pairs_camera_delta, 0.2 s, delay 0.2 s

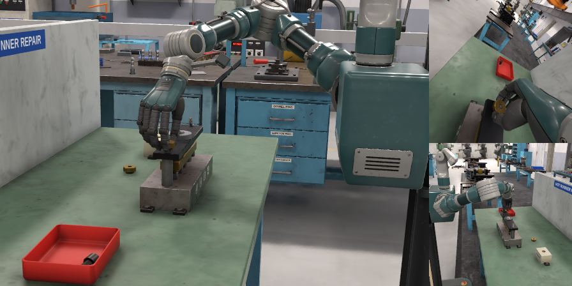R -97 -1 1262, -1 97 23, -40 20 -89, 23, tips 16 29 124, 21 67 126, 4 67 125, -12 62 122, -28 64 110. Base. Camera 450, 2 -97 -24

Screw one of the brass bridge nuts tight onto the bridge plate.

position x=+0 y=-1 z=-2 rotation rx=-0.5 ry=+34.4 rz=+8.3 grip=-15 thumb thumb_x=+0 thumb_y=+13 thumb_z=-4 index index_x=+0 index_y=-10 index_z=-3 middle middle_x=+0 middle_y=-6 middle_z=-2 ring ring_x=+0 ring_y=+1 ring_z=+0 little little_x=+0 little_y=+0 little_z=+0 | base forward=+0 left=+0 turn_left=+0.0
